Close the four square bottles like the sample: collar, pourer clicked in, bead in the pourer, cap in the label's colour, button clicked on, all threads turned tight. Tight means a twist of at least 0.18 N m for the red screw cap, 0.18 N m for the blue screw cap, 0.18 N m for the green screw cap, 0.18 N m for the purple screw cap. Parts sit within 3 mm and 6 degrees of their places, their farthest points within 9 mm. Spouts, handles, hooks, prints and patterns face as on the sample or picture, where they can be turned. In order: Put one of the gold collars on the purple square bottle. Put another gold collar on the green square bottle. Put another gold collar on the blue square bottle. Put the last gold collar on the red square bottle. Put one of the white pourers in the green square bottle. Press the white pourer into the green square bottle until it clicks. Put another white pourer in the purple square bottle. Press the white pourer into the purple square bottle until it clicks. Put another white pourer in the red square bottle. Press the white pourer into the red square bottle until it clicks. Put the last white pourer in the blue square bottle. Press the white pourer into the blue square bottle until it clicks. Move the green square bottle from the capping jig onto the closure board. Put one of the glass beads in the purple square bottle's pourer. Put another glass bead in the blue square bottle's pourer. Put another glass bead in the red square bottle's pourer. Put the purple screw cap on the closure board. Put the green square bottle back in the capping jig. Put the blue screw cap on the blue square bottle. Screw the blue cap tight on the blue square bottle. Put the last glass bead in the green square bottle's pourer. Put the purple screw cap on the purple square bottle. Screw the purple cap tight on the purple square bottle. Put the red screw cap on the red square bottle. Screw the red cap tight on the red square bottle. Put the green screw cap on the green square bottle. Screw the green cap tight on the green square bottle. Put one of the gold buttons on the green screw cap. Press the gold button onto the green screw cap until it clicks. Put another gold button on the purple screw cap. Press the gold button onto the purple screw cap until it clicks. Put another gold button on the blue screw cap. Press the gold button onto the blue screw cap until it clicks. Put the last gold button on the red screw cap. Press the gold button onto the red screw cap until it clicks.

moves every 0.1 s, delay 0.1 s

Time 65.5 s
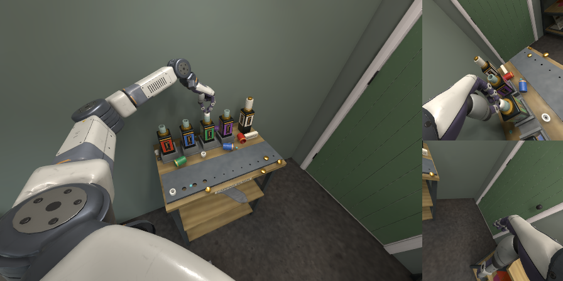C544 R645594250500600500553500585096t515488623i521606624m504606625r487607622l472604602e598490181 L494600408500600500408500460005t515464624i524445626m506443625r490460566l478461560e417566341 E532544

Lt499495500m500505500
L500504500t499495500m500504500
L500512500t500493498i499504499m500503499r500500499
L500516500t502483493i497509496m499507496r500500497l501500498
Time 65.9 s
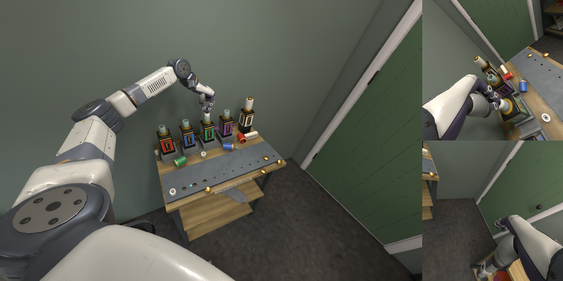C544 R645594250500600500553500585096t515488623i521606624m504606625r487607622l472604602e598490181 L494600408500600500408500460000t515459625i524449626m506448625r490460566l478461560e417567341 E532544

L500519500t503475487i496513494m499512493
L499522500t504471485i496514493m499513493r500500497l501500497
L497525500r500500497
L496526501498500502500t505472486r500500497l501500497
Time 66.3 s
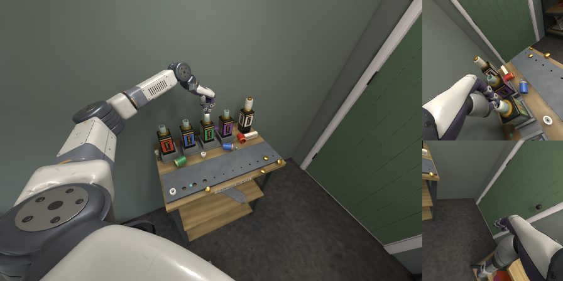C544 R645594250500600500553500585096t515488623i521606624m504606625r487607622l472604602e598490182 L495602409502600502408502460000t514456623i522452624m507450624r490460563l479461557e417568342 E532544

Lr500500497
L495521505r500500497l500500498
L495513504r500499497l500500498
L495506504t506475488i501510496m500509495r500499497l500499498
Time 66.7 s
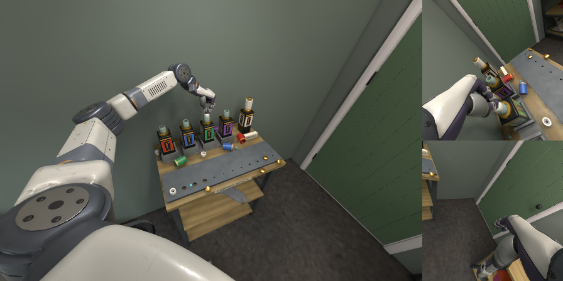C544 R645594250500600500553500585096t515488623i521606624m504606625r487607622l472604602e598490182 L495602408502600501408503460000t511457623i519453624m505450624r490460560l479461554e417568342 E532544

L495500504t505484493i503506498m500505497r500499497l500499498
L497497503t503494497i503502499m501501499r500499497l500499498
Lt501502500i501498500m502498501l500499498
Lr499498500l500499500
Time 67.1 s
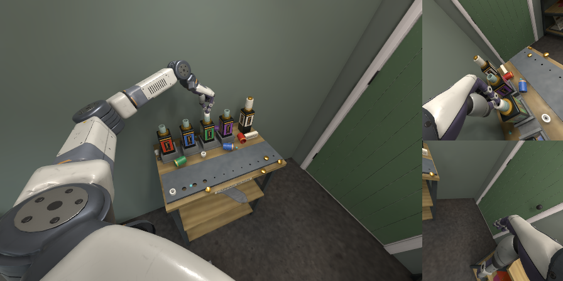C544 R645594250500600500553500585096t515488623i521606624m504606625r487607622l472604602e598490180 L494601408500600500408500460000t514455623i525452625m504449624r490459556l479460551e418567340 E532544

Lr499499503l500500502
Ll501500503
Lr500501503
Ll501501502
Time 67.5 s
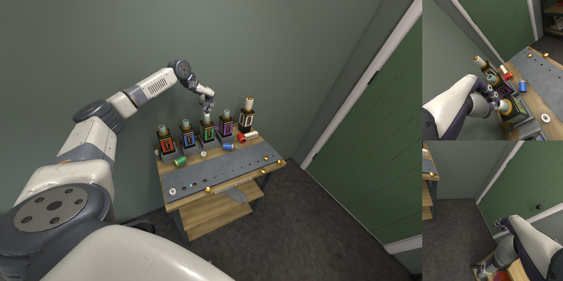C544 R645594250500600500553500585096t515488623i521606624m504606625r487607622l472604602e598490181 L494600408500600500408500460000t514457623i525450625m505448625r490458558l478459553e418567341 E532544

L501496496t500501500i500499501m500498501r500500502l501500501
L503490489501501500500t500510501i501492502m500491501r500501503l501501502e493494497
L504496478503502501500t500519501i500482501m500483501r500501505l501502503e485494493
L505515464505503501500t500519501i500481500m501482500r500501505l501502503
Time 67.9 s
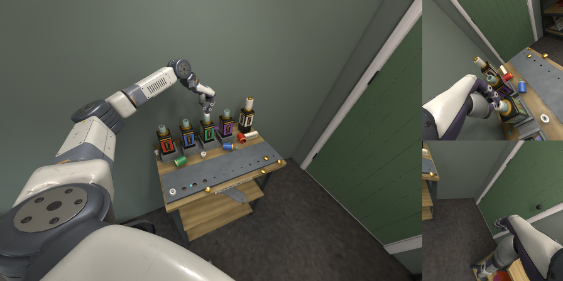C544 R645594250500600500553500585096t515488623i521606624m504606625r487607622l472604602e598490181 L494599406500600500408500461000t514459623i525447626m505445626r490459561l479460555e417566340 E532544

L503535457506505502500m501489500r500501503l500500502
L499545459507506502500i499494499r500500502l500500501
L496553464507506503500t501501500l500500501
L494557470507506502500l500500501
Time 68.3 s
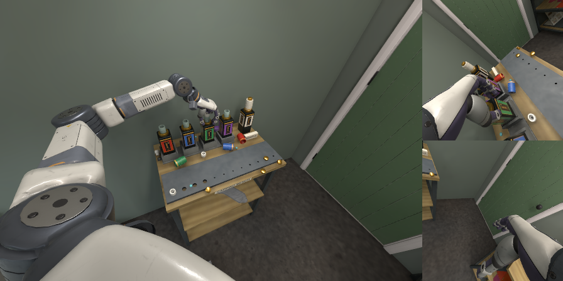C544 R645594250500600500553500585096t515488623i521606624m504606625r487607622l472604602e599490181 L495610391497600509406501467034t514478624i525429626m506428626r490460565l479461558e406568334 E532544

L492558477507506502500
L489558485507506502500
L488549496506505502500l500500501
L489535505504503501500
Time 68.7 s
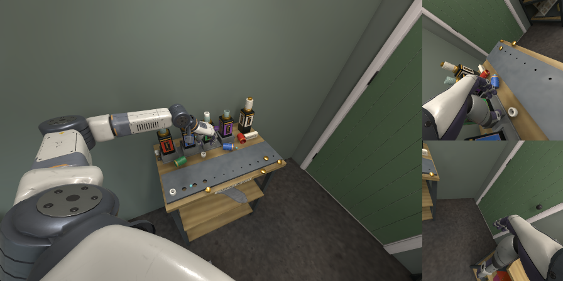C544 R645594250500600500553500585096t515488623i521606624m504606625r487607622l472604602e599490181 L492634381495598520403501475035t515478624i524428625m506428626r490460566l479461559e400572328 E532544

L493519508
L497507505
hold
hold
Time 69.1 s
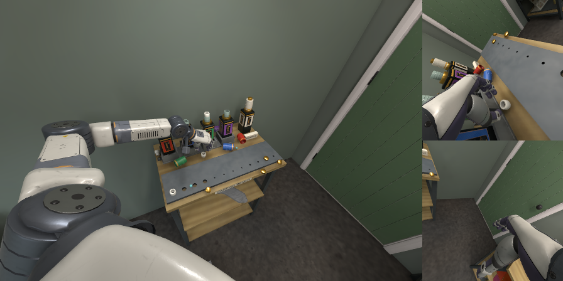C544 R645594250500600500553500585096t515488623i521606624m504606625r487607622l472604602e599490181 L489644383495597523403501477035t515478624i524428625m506428626r490460566l478461560e400574327 E532544

L500510501
L500520503
L499525503500501501500
L500521503e506505503
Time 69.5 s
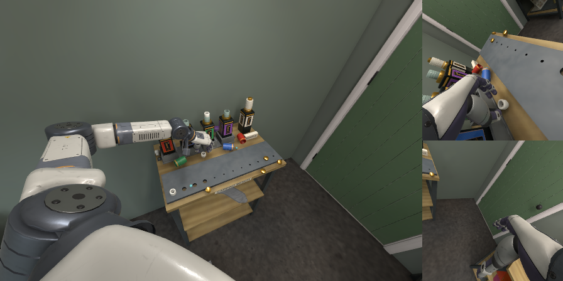C544 R645594250500600500553500585096t515488623i521606624m504606625r487607622l472604602e599490181 L489648384495597523403500477034t515478624i524428625m506428626r490460566l478461560e401576328 E532544

L499516501500500500500
L500509501
L500505500
hold
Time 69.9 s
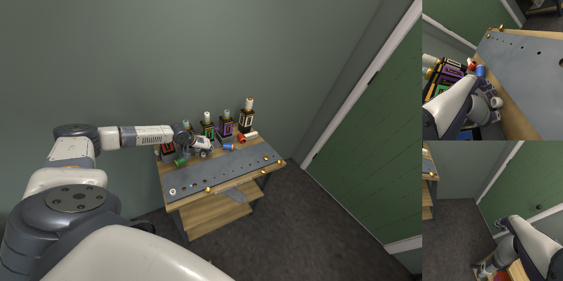C544 R645594250500600500553500585096t515488623i521606624m504606625r487607622l472604602e599490181 L488655384495597523402500478034t515478624i524428625m506428626r490460566l478461560e403578329 E532544

hold
hold
Lt500496500i500505500m500506499
hold
Lt500496500i500505500m500505500
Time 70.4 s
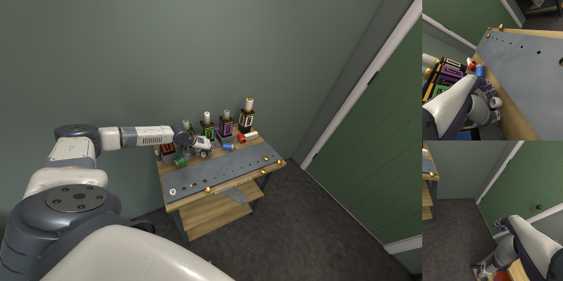C544 R645594250500600500553500585096t515488623i521606624m504606625r487607622l472604602e599490181 L489655384495597524402500478030t515476624i524431625m506431625r490460566l478461560e403578329 E532544

Lt500496500i500505500m500504500
Li500505500m500504500
Lt500496500i500506500m500505500
Lt500499500i499501500m501500500
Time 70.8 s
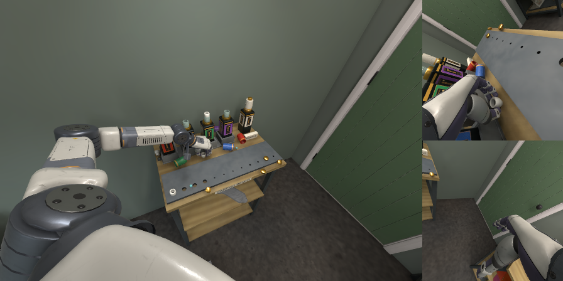C544 R645594250500600500553500585096t515488623i521606624m504606625r487607622l472604602e599490181 L489655384495597524402500478021t515473624i524436626m506436625r490460566l478461560e403578329 E532544

Lt501495499i499502499m500501499r500500499l501499499
Lt501490497i499504498m500503498r500500497l501499498
Lt501488497i499506498m500505498l501500497
L500494499r500500497l501500497
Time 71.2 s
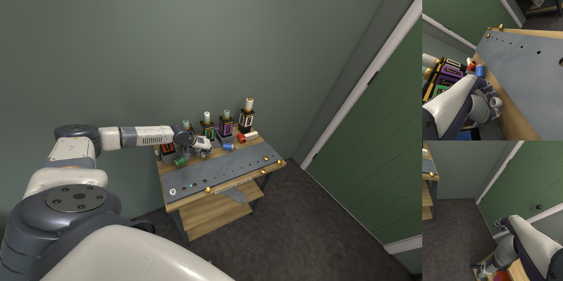C544 R645594250500600500553500585096t515488623i521606624m504606625r487607622l472604602e599490181 L488655384495597524402500478019t515471624i524437625m506437625r490460564l479461558e403578329 E532544

L501485497m500506498r500500497
L507471496500499500500i499506498r500500497l500500498
L515458496500498500500r500500497l500500498
L522450502500497500500
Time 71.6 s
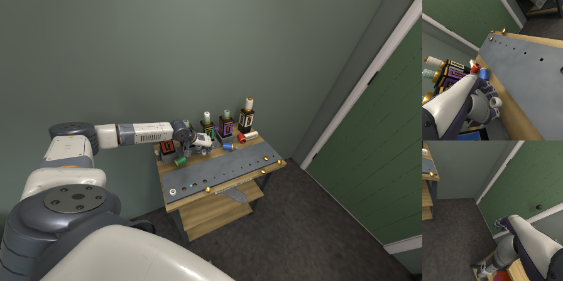C544 R645594250500600500553500585096t515488623i521606624m504606625r487607622l472604602e599490181 L490647383495597524403500477019t515471624i524437625m506437625r490460561l479461555e402576328 E532544

L524449511500497500500i499506499r500499497l500499498
L525451521500496500500
L525453527500495500500
L525455530500495500500r500499498l500499498
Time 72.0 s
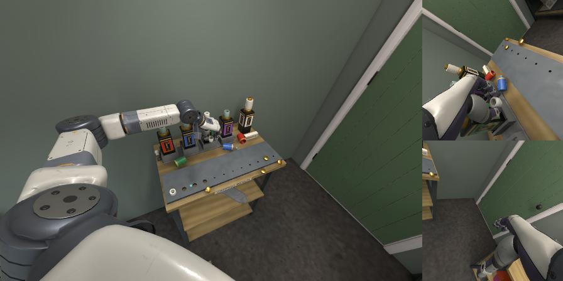C544 R645594250500600500553500585096t515488623i521606624m504606625r487607622l472604602e599490181 L500626389494597523404500472019t515471624i524437626m506437625r490459558l479460553e406574333 E532544

L525455533500496500500e534491521
L524458535500496500500
L525459538500496500500r499498499
L525465538500496500500
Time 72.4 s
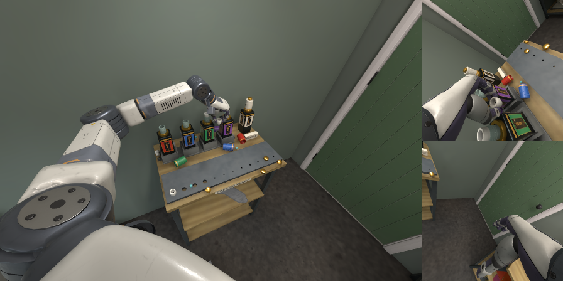C544 R645594250500600500553500585096t515488623i521606624m504606625r487607622l472604602e599490181 L510608403492597522406500466019t515471624i524437626m506437625r490458556l478459551e420571341 E532544

L523472537501496500500
L518485530
L511498520
L505506510501499501500
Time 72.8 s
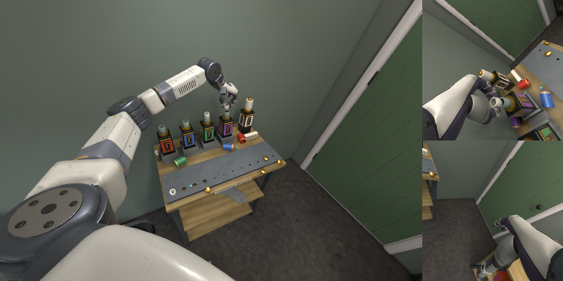C544 R645594250500600500553500585096t515488623i521606624m504606625r487607622l472604602e598490181 L519598416491597522408500462019t515471624i524437626m506437625r490457556l478459551e437567347 E532544

hold
L500501501
L500500500500500499500
hold
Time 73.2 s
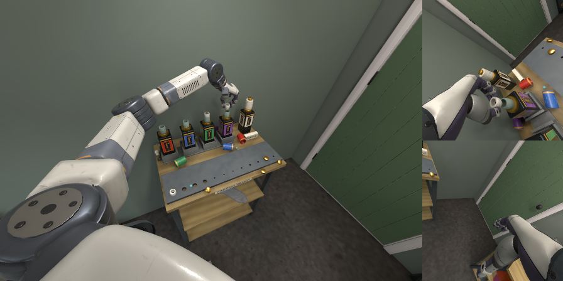C544 R645594250500600500553500585096t515488623i521606624m504606625r487607622l472604602e599490181 L520600418490597523408500461019t515471624i524437626m506437625r490457556l478459551e441567348 E532544

hold
L500503501497500498500
L500507501494500496500
L500510501494500496500
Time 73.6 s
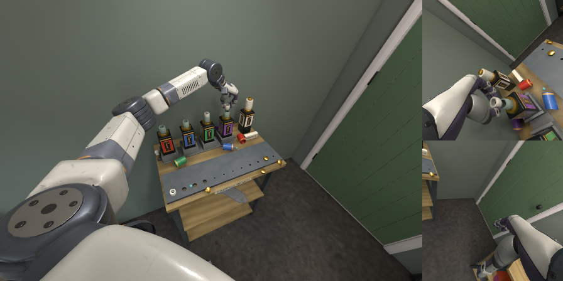C544 R645594250500600500553500585096t515488623i521606624m504606625r487607622l472604602e599490181 L520601418493598520408501461019t515471624i524437626m506437625r490457556l478459551e441568348 E532544

L500511501
L500510500
L500507500
L500504500
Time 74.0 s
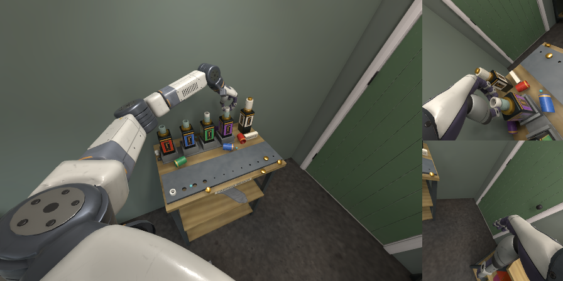C544 R645594250500600500553500585096t515488623i521606624m504606625r487607622l472604602e599490181 L520605418495599516408502461019t515471624i524437626m506437625r490457556l478459551e441570347 E532544

hold
L500501500499500500500
hold
hold
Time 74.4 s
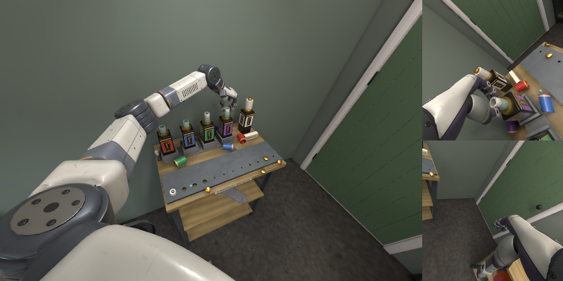C544 R645594250500600500553500585096t515488623i521606624m504606625r487607622l472604602e599490181 L520605418495599515408502461019t515471624i524437626m506437625r490457556l478459551e441570347 E532544

L500502500t501494499i500503499m500502499
Lt501500500i500500501m500501500
Lt500502500i500498500m500498500
L500500500t500504500i500496500m500496500
L500496501496500499500t500504500i500495500m500495500
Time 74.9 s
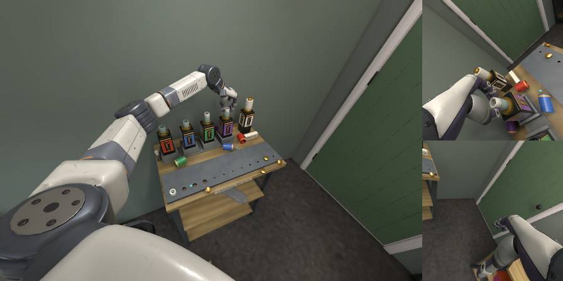C544 R645594250500600500553500585096t515488623i521606624m504606625r487607622l472604602e599490181 L520605418495599515408502461022t515473624i524436626m506436625r490457556l478459551e441570348 E532544

L499490502492500497500t500502500i500495500
L499486502489500496500r500501502l501502503
L499487502490501497500m500499500r500502506l501502505
L500492501494501498500r500501504l500501504
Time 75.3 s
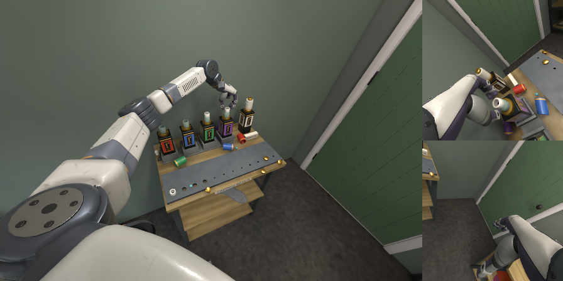C544 R645594250500600500553500585096t515488623i521606624m504606625r487607622l472604602e599490181 L520602418499600504408501461030t515476624i524431626m506431625r490458557l479460553e445568348 E532544

Lr500501506l500500502
Lr500501505l500500502
L499500500r500502503
Lr500500502l501500502
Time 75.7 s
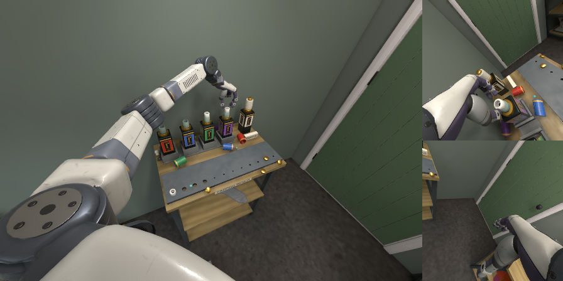C544 R645594250500600500553500585096t515488623i521606624m504606625r487607622l472604602e599490181 L520600418500600500408501462030t515476624i524430626m506431625r490460564l478461557e447567349 E532544

Li500501499
Lt500495500i500507499m500505500l501500502
Li500506500l500500502
Lt500495500m500505500
Lt500495500i500505500m500505500
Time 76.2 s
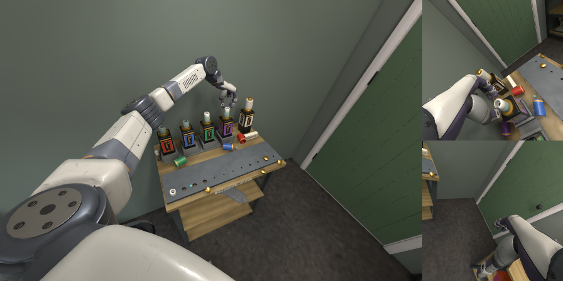C544 R645594250500600500553500585096t515488623i521606624m504606625r487607622l472604602e599490181 L519600418500600500408501462022t515472624i524436625m506435625r490459566l479461559e447567349 E532544

Li500506500m500505500
Lt500496500i500506500m500505500
Lt500496500i500506500m500505500
Lt500495500i500506500m500505500
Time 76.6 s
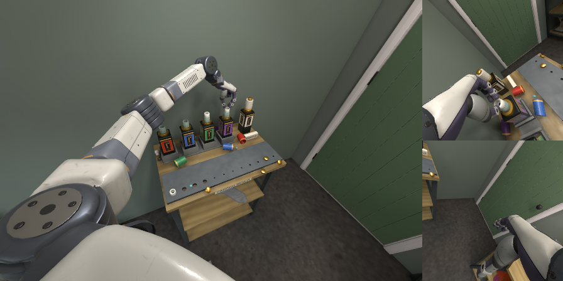C544 R645594250500600500553500585096t515488623i521606624m504606625r487607622l472604602e599490181 L519600418500600500408501462011t515467624i524442626m506441625r490459566l478461560e447567349 E532544

Lt500495500i500506500m500505500
Lt500495500m500505500
L500501500t500495500m500504500
L500507500m500501500
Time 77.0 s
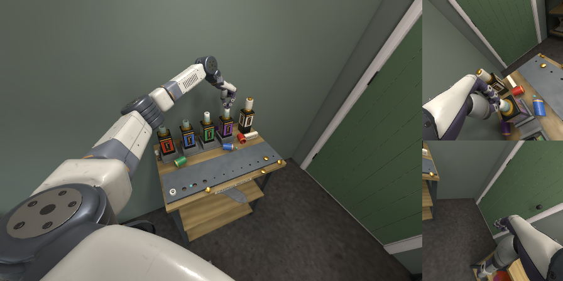C544 R645594250500600500553500585096t515488623i521606624m504606625r487607622l472604602e599490181 L519600418500600500408501462000t515462625i524448626m506447625r490459566l478461560e447567349 E532544

L500514500499499501500t501492497i498504498m499504498r500500499l501500499
L500516500t502482493i497509496m499509495r500500497l501500497
L500521501t504473486i496514493m499514492
L498524502t504472486i496513494m499513493r500500497l501500497
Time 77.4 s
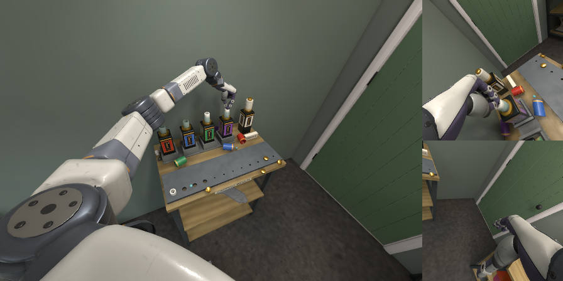C544 R646594250500600500553500585096t515488623i521606624m504606625r487607622l472604602e599490182 L520602419501600500408501461000t515458624i523451625m506451624r490460565l479461558e447568349 E532544

L497526501t504472486r500500497l501500498
Li495507497l500500498
L496524500i495507496r500500497l500500498
L496517501i496508496l500500498e496501499
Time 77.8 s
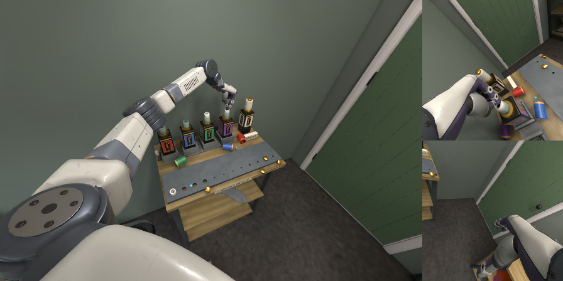C544 R645595250500600500553500585096t515488623i521606624m504606625r487607622l472604602e599490182 L521602420502600501408502461000t515455623i524455623m505453623r490460561l479461555e448569350 E532544

L496508502t505475487i498510495r500499497l500499498
L496502503499500502500l500499498
L497498503r500499498
L498498502r500499498l500499499
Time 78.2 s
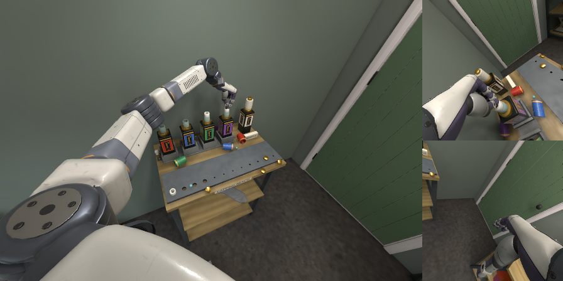C544 R645594250500600500553500585096t515488623i521606624m504606625r487607622l472604602e598490181 L520601418500600500408500461000t512454623i519452624m505452624r490459558l479460552e447567349 E532544

Lt507475487l500499499
Lt505482492i502510496m500509495r500499498l500499498
Lt504491496i504505498m500504498r500499498
L500499500t502500499i504501500m500499500r499499498l500499498
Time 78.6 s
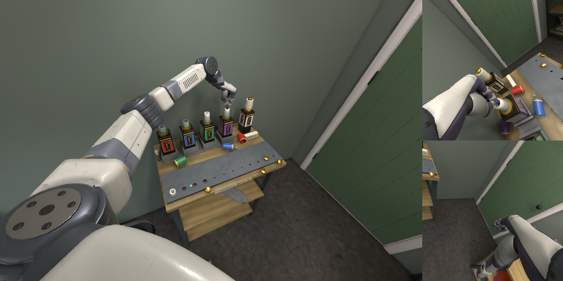C544 R645594250500600500553500585096t515488623i521606624m504606625r487607622l472604602e598490181 L519601418500600500408500461000t512454623i520451625m505451624r490458556l478459551e447566349 E532544

Lt501504500i502499501m500498501r499499500l500499500
L499498500t500504500i501498501m500498501r500500501l500501501
L497490496500501500500t500508501i502493502m500493502r500502502l501502502
L493483489t499517501i502485502m499484502r500501505l501503505
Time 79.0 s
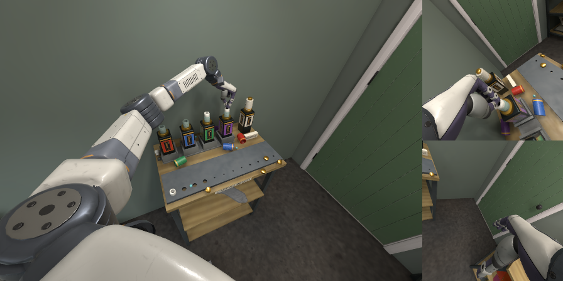C544 R645594250500600500553500585096t515488623i521606624m504606625r487607622l472604602e598490181 L519600418500600500408500461000t515456622i525449626m505450625r490457555l478458550e447566349 E532544

L485488478500502500500t500521501i500480500m501479500r500502509l501502506
L476500468500503500500i500483499m501484500
L471510460500503500500i499488499
L468516456499504500500i499496499m501498500r500500502l500500502e445509481
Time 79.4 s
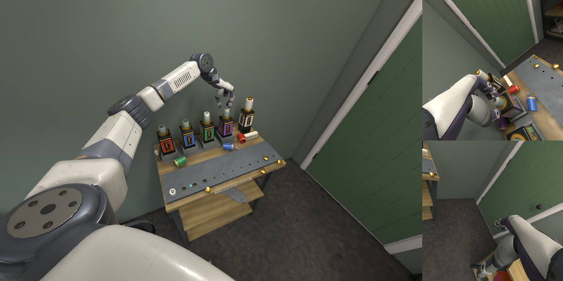C544 R645594250500600500553500585096t515488623i521606624m504606625r487607622l472604602e598490181 L514596410500600501407500464031t514476623i525431627m505429626r490460563l478461556e435567347 E532544

L467520453499505500500t500501501i499500499r500500502e445505477
L467522452499506500500t500500501l500500502e447501474
L467523452499506499500l501500502e449497471
L466525452499506500500t501499500i499501499m500501499e452493469
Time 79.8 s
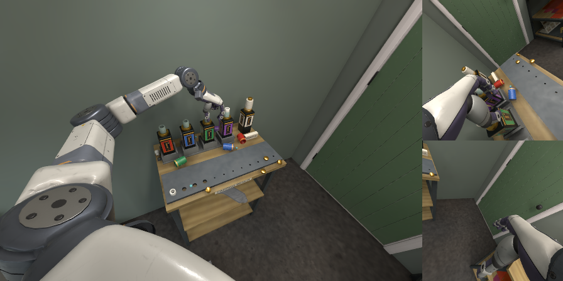C544 R645594250500600500553500585096t515488623i521606624m504606625r487607622l472604602e599490181 L501604392500600501405500470037t514479624i524428626m506427626r490460566l478461558e413570338 E532544

L467526453499506500500e456488468
L468526454499506500500
L468526454499506500500
L467526454499506500500
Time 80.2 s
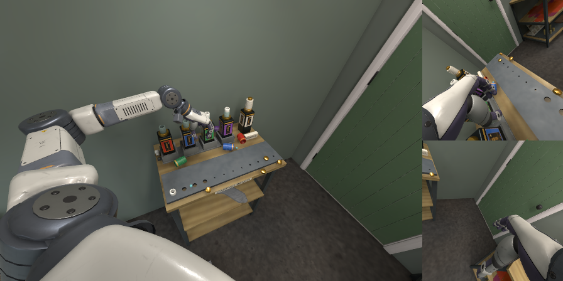C544 R645594250500600500553500585096t515488623i521606624m504606625r487607622l472604602e599490181 L487614372500600501402500478035t515478624i523429625m506428625r490460566l479461560e394565325 E532544

L468527455499506500500
L468529454499506500500
L468529455500506500500
L468529456500505500500
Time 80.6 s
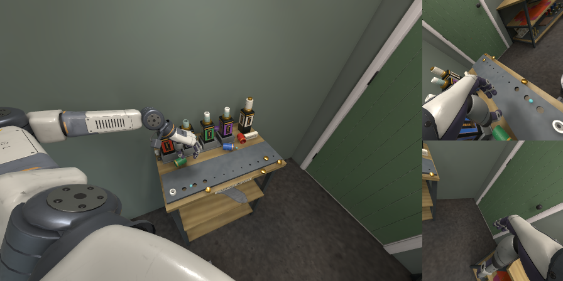C544 R645594250500600500553500585096t515488623i521606624m504606625r487607622l472604602e599490181 L473625353500600500401500486035t515478624i523429625m506428625r490460566l479461560e383553311 E532544

L469530457500505500500
L473529461499504500500
L479526470499503500500
L486520481
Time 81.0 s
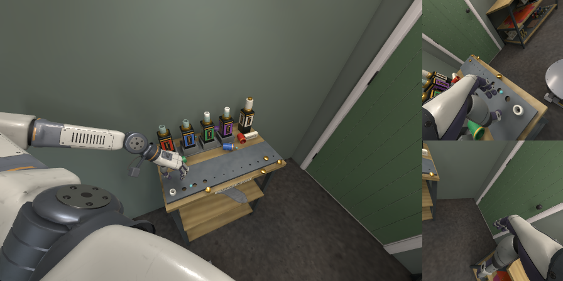C544 R645594250500600500553500585096t515488623i521606624m504606625r487607622l472604602e599490181 L461638335500600500400500493035t515478624i523429625m506428625r490460566l479461560e379543303 E532544

L493511491500501500500
hold
hold
hold
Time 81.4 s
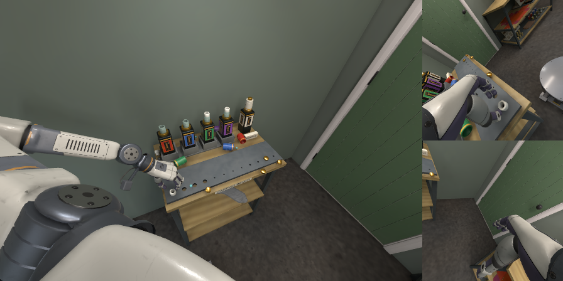C544 R645594250500600500553500585096t515488623i521606624m504606625r487607622l472604602e599490181 L457643330500600500400500495035t515478624i523429625m506428625r490460566l479461560e378542302 E532544

hold
L500510501
L500520501
L500525501
L500522500
